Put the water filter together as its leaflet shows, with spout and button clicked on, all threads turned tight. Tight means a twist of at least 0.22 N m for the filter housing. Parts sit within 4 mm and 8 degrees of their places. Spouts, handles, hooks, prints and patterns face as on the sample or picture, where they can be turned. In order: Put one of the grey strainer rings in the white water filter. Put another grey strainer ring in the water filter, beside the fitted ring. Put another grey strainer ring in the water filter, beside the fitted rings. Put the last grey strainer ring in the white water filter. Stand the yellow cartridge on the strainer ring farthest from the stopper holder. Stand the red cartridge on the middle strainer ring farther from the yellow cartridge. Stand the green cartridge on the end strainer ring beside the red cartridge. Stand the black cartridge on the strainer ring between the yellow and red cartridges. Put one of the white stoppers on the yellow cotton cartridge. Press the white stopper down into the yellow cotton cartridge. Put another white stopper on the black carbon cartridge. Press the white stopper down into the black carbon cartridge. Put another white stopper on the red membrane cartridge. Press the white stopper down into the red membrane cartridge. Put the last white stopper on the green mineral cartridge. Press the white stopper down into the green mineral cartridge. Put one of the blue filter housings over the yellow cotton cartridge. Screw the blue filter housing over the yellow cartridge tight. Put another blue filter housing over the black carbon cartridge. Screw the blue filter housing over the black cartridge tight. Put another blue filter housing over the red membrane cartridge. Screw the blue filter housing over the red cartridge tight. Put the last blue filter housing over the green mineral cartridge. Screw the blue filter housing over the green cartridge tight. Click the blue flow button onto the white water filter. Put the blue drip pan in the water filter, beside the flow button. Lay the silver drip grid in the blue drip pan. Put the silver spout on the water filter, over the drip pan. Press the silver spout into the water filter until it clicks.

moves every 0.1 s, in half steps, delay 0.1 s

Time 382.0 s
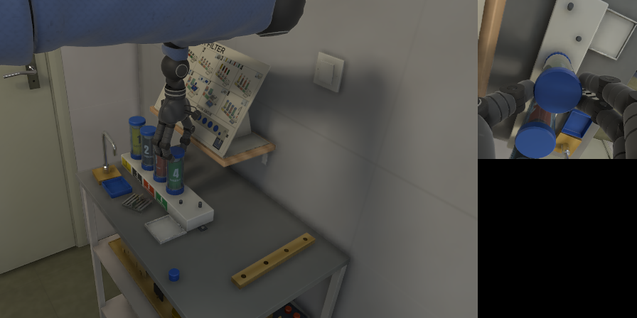C531 R467658518500600500438500422049t500463676i515534678m485534678e517530432

R496494497502602500500
R496494499500602500500
R496494499500602500500e498526500
R496494497500602500500
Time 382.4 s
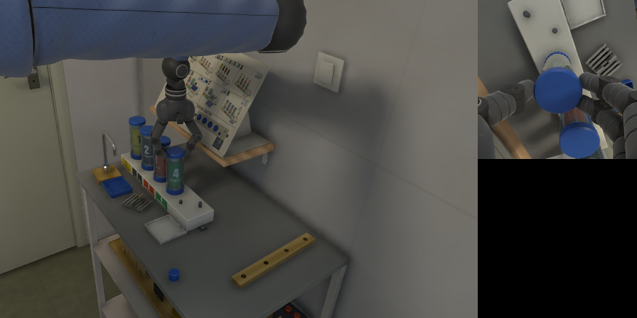C531 R467658518500600500401500484049t500463676i515534678m485534678e518536430

R494492499500602500500
R496492499500602500500
R496494499500602500500e499524496
R496494499502602500500
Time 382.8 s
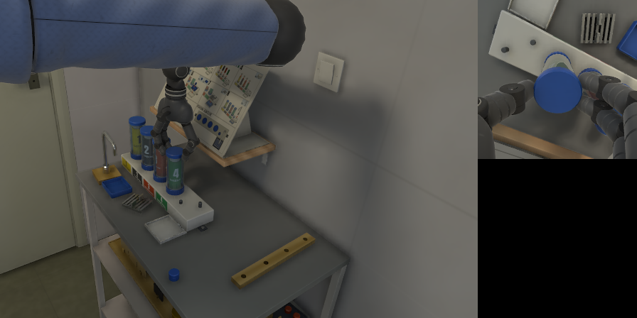C531 R467658518500600500417500555049t500463676i515534678m485534678e518542429

R496494499500602500500
R496492499500602500500
R496492501500590500500e496518501
R496494501500556500500
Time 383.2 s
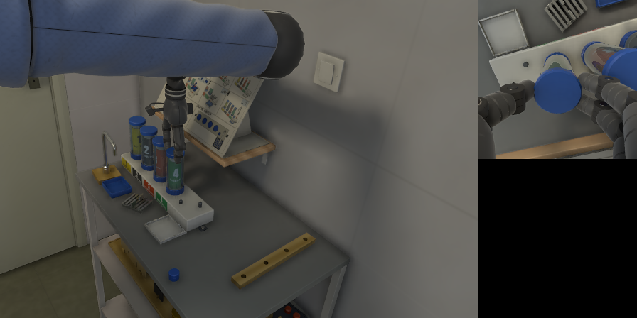C531 R467658518500600500474500597048t500463676i515533678m485534678e519547427

hold
hold
R500496500500544498500
R500496500500582498500
